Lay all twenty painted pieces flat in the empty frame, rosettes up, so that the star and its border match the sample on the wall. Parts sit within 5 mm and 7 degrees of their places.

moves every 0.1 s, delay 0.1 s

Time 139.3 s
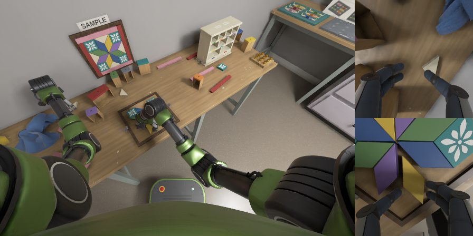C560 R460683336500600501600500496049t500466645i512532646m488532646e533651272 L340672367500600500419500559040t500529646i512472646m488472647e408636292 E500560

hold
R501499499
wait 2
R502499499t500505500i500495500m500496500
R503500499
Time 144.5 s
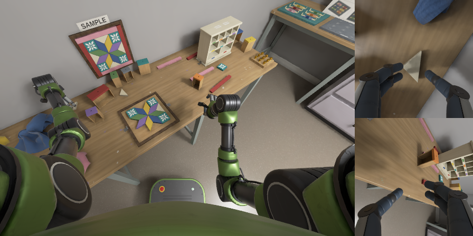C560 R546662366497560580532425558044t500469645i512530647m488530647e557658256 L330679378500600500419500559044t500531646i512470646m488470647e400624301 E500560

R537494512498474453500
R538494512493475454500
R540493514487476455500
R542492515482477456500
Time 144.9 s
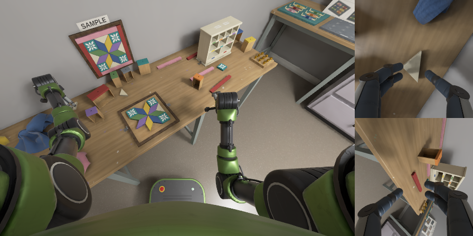C560 R559660369502557582474421555044t500469645i512530647m488530647e557658259 L330679378500600500419500559044t500531646i512470646m488470647e400624301 E500560

R546490517477479459500
R551490519472481463500
R559488521467483470500
R566488524464485478500
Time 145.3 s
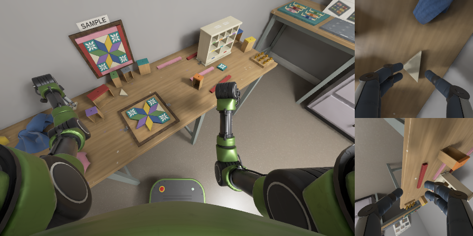C560 R575658375514572568425463554044t500469645i512530647m488530647e557655272 L330679378500600500419500559044t500531646i512470646m488470647e400624301 E500560

R571487525464486488500
R572488525466488496500
R566488521470490502500
R557489518475492506500
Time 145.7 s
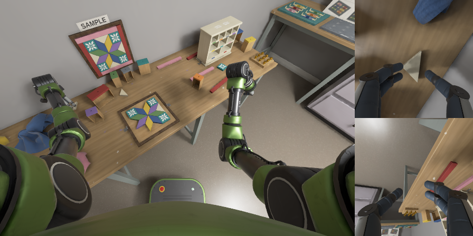C560 R597655382519591538412499548044t500469645i512530647m488530647e563644293 L331679377500600500419500559044t500531646i512470646m488470647e400624300 E500560

R543491512481495507500
R530494508487497506500
R518497504493498504500
R509498502497499502500
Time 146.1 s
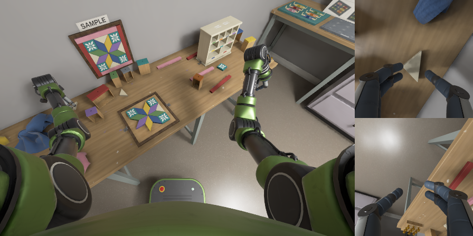C560 R613652387511598515409504541044t500469645i512530647m488530647e573631308 L330679377500600500419500559044t500531646i512470646m488470647e400624300 E500560

hold
hold
hold
L502504497
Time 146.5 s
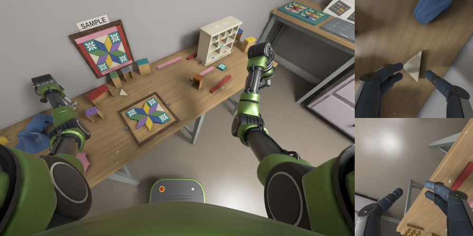C560 R615652388509599512408503540044t500469645i512530647m488530647e574629310 L330679377500600500419500559044t500531646i512470646m488470647e400624300 E500560

L502509496501500500500
L503513495
L502513496
L501511498
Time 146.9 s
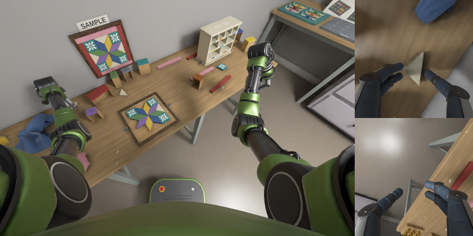C560 R615652388509599512408504540044t500469645i512530647m488530647e574629310 L331682376500600500419500559044t500531646i512470646m488470647e400625299 E500560

L501508499
L500504499
hold
hold
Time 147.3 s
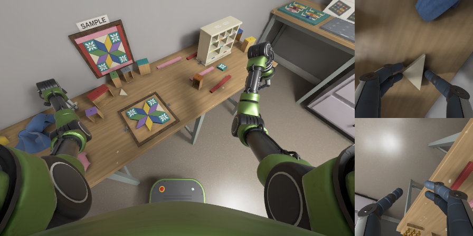C560 R615652388509599512408504540044t500469645i512530647m488530647e574629310 L331685376500600500419500559044t500531646i512470646m488470647e401625299 E500560

hold
R500497499499496500500t500496500i500504500m500504500 L501499499t500496500i500504500m500505500
R498494500498490500500t500488500i500513500m500512500 Lt500495500i500505500m500506500
R496492502497481499500t500488500m500513500 Lt500495500
R495492503496474499500m500510500 Lt500495500i500505500m500506500
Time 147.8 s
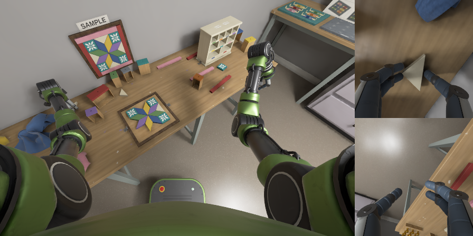C560 R615651388509599512408504538047t500467645i512531647m488531647e574629310 L331685376500600500419500559041t500530646i512471646m488471647e400625299 E500560

R493492504495465499500 Lt500495500i500505500m500506500
R491492505494459499500 Lt500495500m500506500
R490493505494454499500t500499500 Lt500499500i500501500m500501500
R490494505494453499500 Lt500496498i500502499m500503498
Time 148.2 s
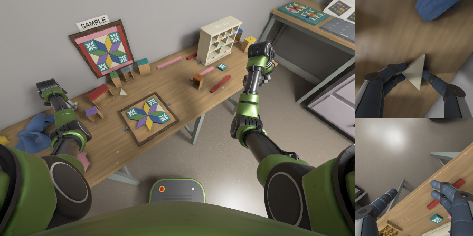C560 R612649389506599509400506502069t500457645i512542647m488543647e573631309 L331685376500600500419500559030t500525646i512477647m488477647e400625299 E500560

R491494506495452500500 L501499499t500492497i500505498m500506497
R491493506495453501500 L501497499t500489496i500507498m500508497
R492494505496457501500 L501495499i500507498
R493495504497463501500 L501492499
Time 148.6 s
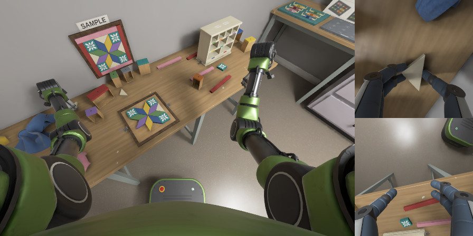C560 R609647392503600504414504449070t500456645i512542647m488543647e574633307 L331685376500600500419500559028t500523645i512477646m488478646e401625299 E500560

R495497503498472501500 L501490499t500492498i500507498
R497498501499480501500 L501486499
L501482499
R500499499500495501500 L501477498
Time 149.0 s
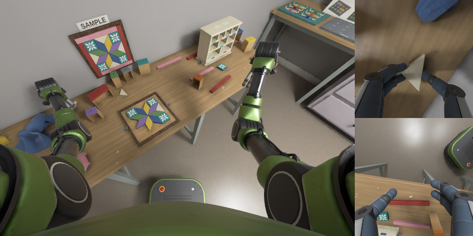C560 R606646393501600501438501422070t500456645i512542647m488543647e575633306 L331683376500600500419500559028t500523645i512477646m488478646e401625299 E500560

L504469499500499500500
L510461499500498499500
R501500499500500500500 L524454500500497499500
L539451501500496498500
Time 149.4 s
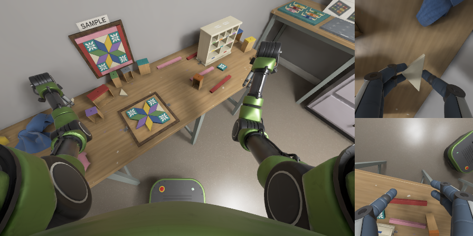C560 R606645393500600501441501419070t500456645i512542647m488543647e576633306 L332674376500600500419500558028t500523645i512477646m488478646e401626299 E500560

L556453502499495497500
L568457503499493496500
L577463503499493496500
R500499499 L581469504499493496500
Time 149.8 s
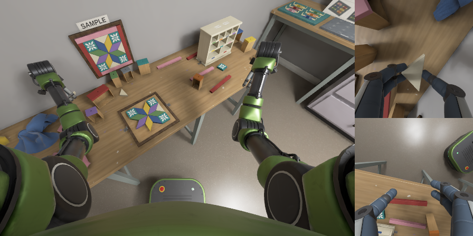C560 R606646393500600501441501419070t500456645i512542647m488543647e575633306 L347659377503600501416502554028t500523645i512477646m488478646e408629300 E500560

L583475504499493496500
L584479504498493495500
L585483504498494495500
L586485505498495495500
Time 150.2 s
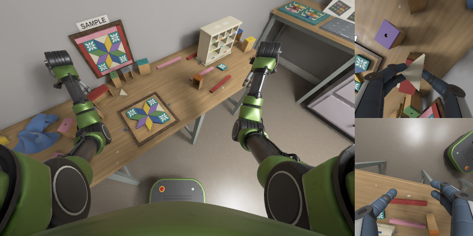C560 R606646393500600501441501419070t500456645i512542647m488543647e575633306 L370650378506600500412505548028t500523645i512477646m488478646e419634301 E500560

L586488505498495495500
L587490504499496495500
L586492504499496496500
L586494504500497496500
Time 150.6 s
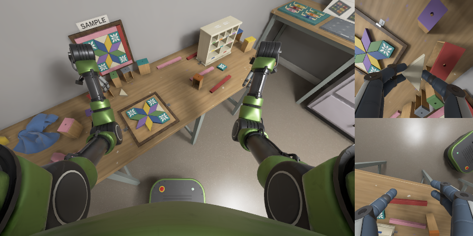C560 R606646393500600501441501419070t500456645i512542647m488543647e575633306 L402646380512599499410511541028t500523645i512477646m488478646e430636304 E500560

L586496504503499497500
L586498504507501498500
L586499503509501498500
L585501503509501498500
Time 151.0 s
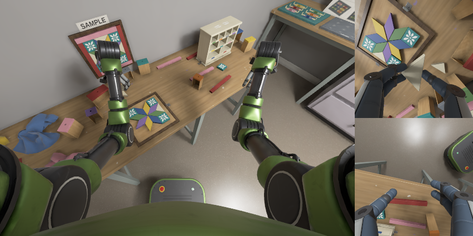C560 R606646393500600501441501419070t500456645i512542647m488543647e575633306 L430644382515599502409513540028t500523645i512477646m488478646e442637304 E500560

L585503503507501496500
L585505504506501495500
L584508504504500494500
L584510504503500493500
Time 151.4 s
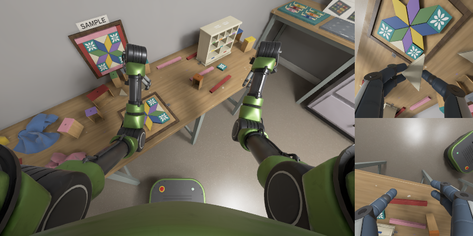C560 R606646393500600501441501419070t500456645i512542647m488543647e575633306 L458645384518598511410512542028t500523645i512477646m488478646e454639301 E500560

L583513504501498492500
L582516504499497491500
L580522504495495491500
L577527504492494492500
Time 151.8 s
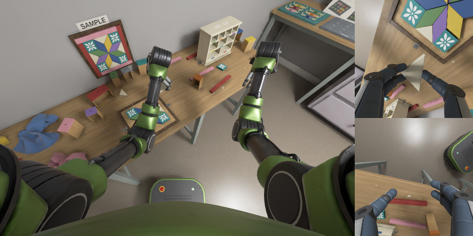C560 R606646393500600501441501419070t500456645i512542647m488543647e575633306 L486649385525596513410518541028t500523645i512477646m488478646e465638301 E500560

L565533504488492494500
L551535504486492497500
L531531502487492499500
L515524500490494500500
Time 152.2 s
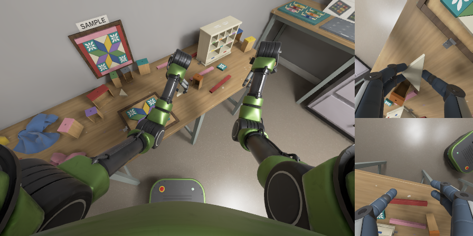C560 R606646393500600501441501419070t500456645i512542647m488543647e574633306 L510659387531595504409528531028t500523645i512477646m488478646e474631305 E500560

L505514499
hold
L499500499499500500500
hold
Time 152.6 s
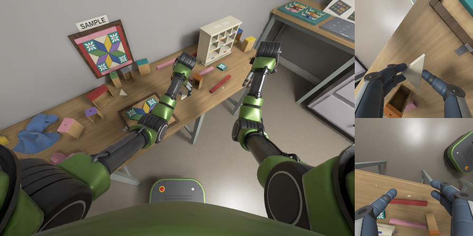C560 R606646393500600501441501419070t500456645i512542647m488543647e575633306 L514666387531595497408530523028t500523645i512477646m488478646e477627308 E500560

hold
hold
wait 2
R497498498 L497500498
L496500498
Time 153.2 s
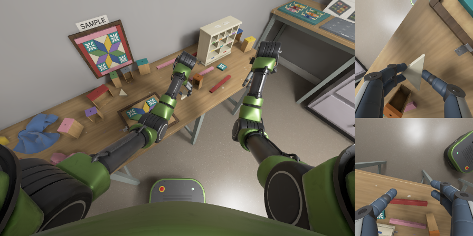C560 R606646393500600501441501419070t500456645i512542647m488543647e575633306 L514666387531595496408531523028t500523645i512477646m488478646e477626308 E500560

hold
R498499499
hold
hold
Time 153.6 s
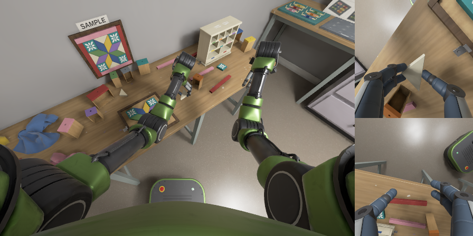C560 R605645393500600501441501419070t500456645i512542647m488543647e574633306 L513666387531595496408531523028t500523645i512477646m488478646e476627308 E500560

hold
B500500501
B500499505
Li500508498 B500497513
B500494522
B500492531
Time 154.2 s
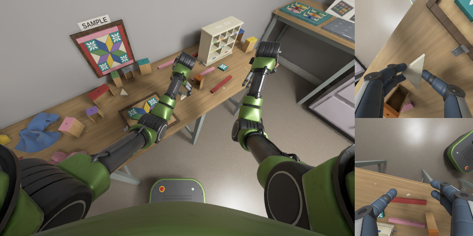C560 R605646393500600501441501419070t500456645i512542647m488543647e574633306 L513666387531595496408530523028t500523645i512477646m488478646e476627308 E500560

B500490539
B500489546
B500487553
B501485560
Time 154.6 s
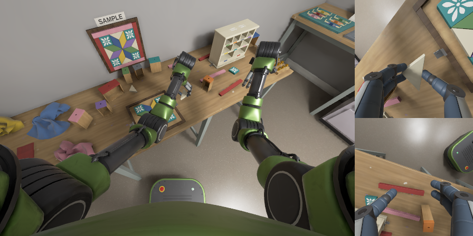C560 R605646393500600501441501419070t500456645i512542647m488543647e574633306 L513666387530595496408530523028t500523645i512478646m488478646e476627308 E500560

B501483566
B501482571
B501482576
B501481580
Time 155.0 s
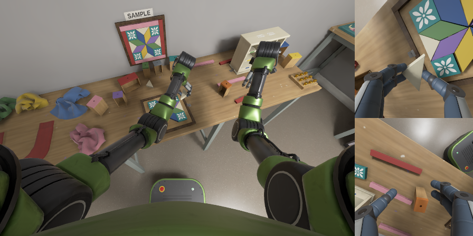C560 R605646393500600501441501419070t500456645i512542647m488543647e574633306 L513666387531595496408531523028t500523645i512478646m488478646e476627308 E500560

B501480583
B501479585
B501478586
B501478587
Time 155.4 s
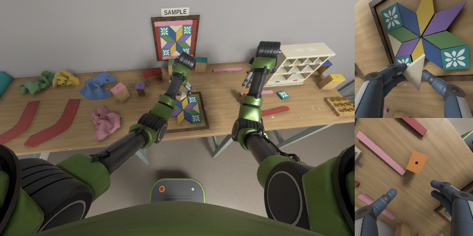C560 R605646393500600501441501419070t500456645i512542647m488543647e574633306 L513666387531595496408531523028t500523645i512478646m488478646e476627308 E500560

B501479586
B502480585
B501480582
B501480579
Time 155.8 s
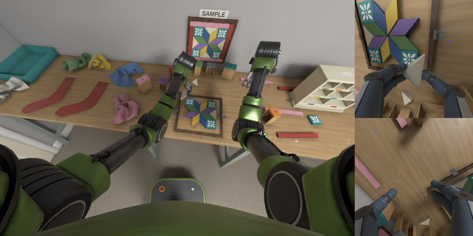C560 R605646393500600501441501419070t500456645i512542647m488543647e574633306 L513666387531595496408530523028t500523645i512478646m488478646e476627308 E500560

B501481575
B501483571
B501484565
B500485559
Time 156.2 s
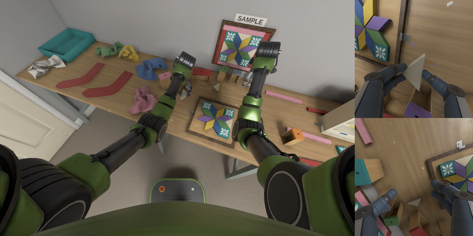C560 R605646393500600501441501419070t500456645i512542647m488543647e574633306 L513666387531595496408531523028t500523645i512478646m488478646e476627308 E500560

B500487552
B500489545
B500491537
B500493529
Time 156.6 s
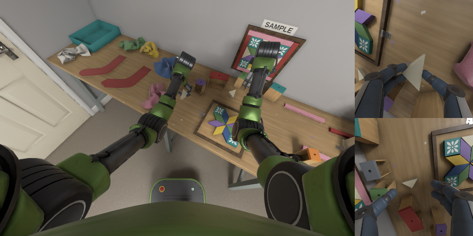C560 R605646393500600501441501419070t500456645i512542647m488543647e574633306 L513666387531595496408531523028t500523645i512478646m488478646e476627308 E500560

B500495520
B500497512
hold
hold
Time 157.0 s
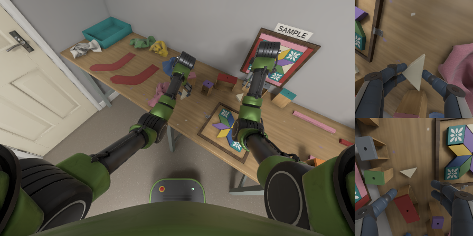C560 R605646393500600501441501419070t500456645i512542647m488543647e574633306 L513666387531595496408531523028t500523645i512478646m488478646e476627308 E500560

hold
hold
R498505499500499500500
R498512500500498500500
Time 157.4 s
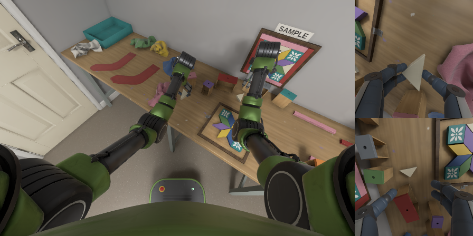C560 R605646393500600501441501419070t500456645i512542647m488543647e574633306 L513666387531595496408531523028t500523645i512478646m488478646e476627308 E500560

R496526500500496500500
R496537501500495500500
R495549501500495500500
R495556502500495500500
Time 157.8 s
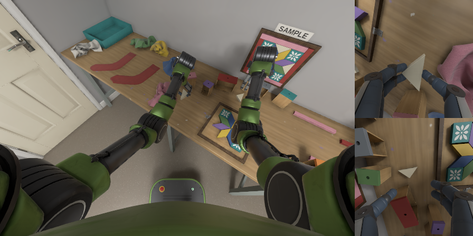C560 R605653393500600500444500417070t500456645i512542647m488543647e574635304 L513666387531595496408530523028t500523645i512478646m488478646e476627308 E500560

R495554501500495500500
R496549501500495500500
R497537500
R498526499
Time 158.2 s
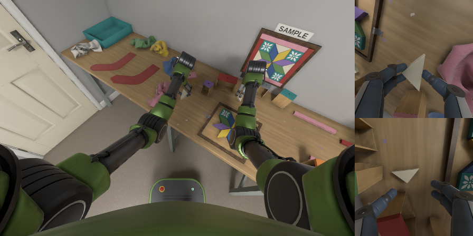C560 R603670394500600500449500414070t500456645i512542647m488543647e572639299 L513666387531595496408530523028t500523645i512478646m488478646e476627308 E500560

R498514499
R499507499
hold
R499500499
